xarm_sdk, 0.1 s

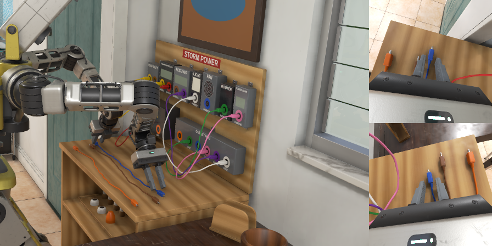R 425 -270 26, 3 -64 -76, -100 -4 0, 27. L 416 234 26, -2 64 -76, 100 2 0, 25. Base. Camera -316 -1589 665, 51 82 -27, 86 -51 7
right.set_servo_cartesian([425.3, -269.6, 25.8, -179.8, -40.2, -87.8])
right.set_gripper_position(207)
left.set_servo_cartesian([415.6, 234.0, 26.2, -179.7, -40.1, 91.2])
left.set_gripper_position(192)
base.move(0.0, 0.0, 0.0)

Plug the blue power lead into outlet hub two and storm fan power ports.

right.set_servo_cartesian([426.1, -280.4, 15.8, -180.0, -40.1, -87.0])
left.set_servo_cartesian([415.7, 244.4, 17.2, -179.4, -39.8, 91.0])
base.move(0.2, 0.0, 0.0)
